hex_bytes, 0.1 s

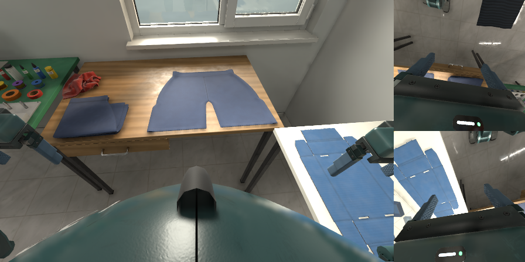R 360 345 165, 0 100 0, -100 0 0, 110. L -375 336 189, 0 100 0, -100 0 0, 110. Base. Head 0 52. Camera 1396, 0 78 62, 100 0 0

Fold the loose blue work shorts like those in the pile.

8008008008008008000008008008008008008000008158077F9800800
